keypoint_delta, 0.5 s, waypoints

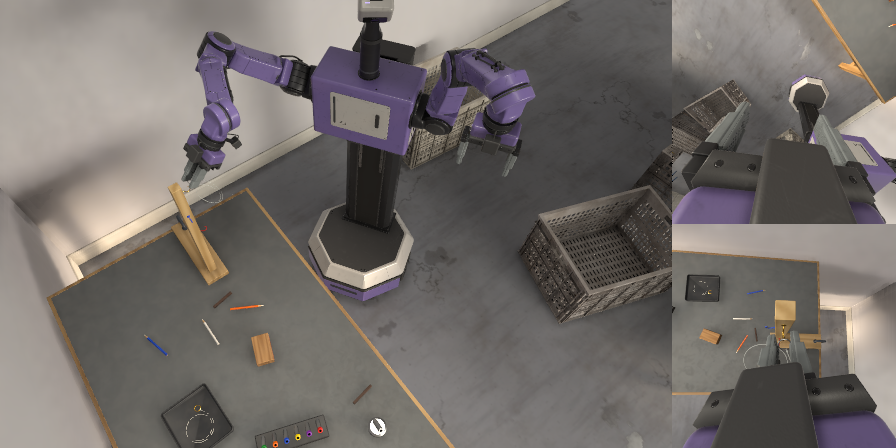R -396 1037 815, -52 79 -34, -71 -18 68, 19. L 331 863 727, 0 100 0, -93 0 36, 94. Base. Camera 1503, 0 84 54, 100 1 0

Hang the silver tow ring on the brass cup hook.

R493517493494499504501500498 L500500500 B500500500
